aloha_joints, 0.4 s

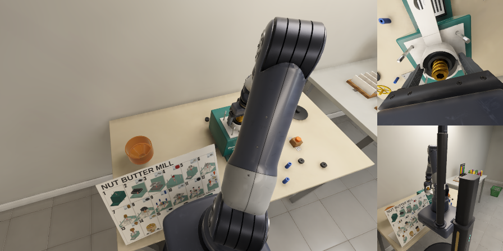R joints 34 45 91 5 40 -38, 457 -250 184, 10 0 -100, -1 100 0, 89. Torso joints 592. Base. Head -17 53. Camera 12 130 850, 58 -18 -80, -30 -96 0
[0.588, 0.781, 1.580, 0.085, 0.701, -0.660, 0.81, 0.592, 0.000, 0.000, 0.000, -0.301, 0.919]

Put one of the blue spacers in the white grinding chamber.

[0.591, 0.717, 1.573, 0.079, 0.772, -0.655, 0.81, 0.592, 0.000, 0.000, 0.000, -0.301, 0.919]
